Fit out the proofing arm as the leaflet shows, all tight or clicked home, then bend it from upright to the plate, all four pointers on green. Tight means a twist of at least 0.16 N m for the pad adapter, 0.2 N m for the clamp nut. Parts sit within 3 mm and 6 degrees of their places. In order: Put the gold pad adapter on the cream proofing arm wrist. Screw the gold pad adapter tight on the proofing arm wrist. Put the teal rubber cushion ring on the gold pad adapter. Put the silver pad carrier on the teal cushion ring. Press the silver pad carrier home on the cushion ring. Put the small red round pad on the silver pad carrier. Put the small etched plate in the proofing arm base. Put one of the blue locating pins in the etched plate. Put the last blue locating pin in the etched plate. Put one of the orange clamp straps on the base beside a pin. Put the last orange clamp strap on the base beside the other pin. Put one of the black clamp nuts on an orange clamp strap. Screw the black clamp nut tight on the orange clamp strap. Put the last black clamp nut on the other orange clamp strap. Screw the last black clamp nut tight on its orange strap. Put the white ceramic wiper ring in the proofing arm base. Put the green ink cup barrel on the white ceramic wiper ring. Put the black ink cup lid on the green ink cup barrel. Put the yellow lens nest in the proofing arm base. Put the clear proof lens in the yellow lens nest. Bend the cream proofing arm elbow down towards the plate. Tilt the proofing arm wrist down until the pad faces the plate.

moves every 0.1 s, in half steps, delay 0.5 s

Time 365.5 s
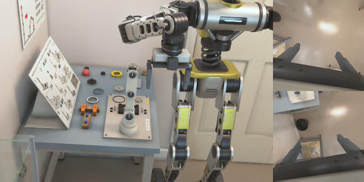C531 R528638490500600500600500506110e500613546 L670649491500600500600500507110e707611554

R498502499 L498500499 B500500424
R499500502 B500500424
B500500427
B500500433
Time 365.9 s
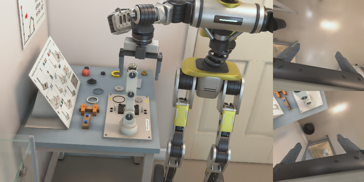C531 R505638507500600500599500487110e488613566 L645649481500600500599500488110e693611536

B500500440
R501500498 B500500448
R501500498 B500500457
L503500499 B500500468
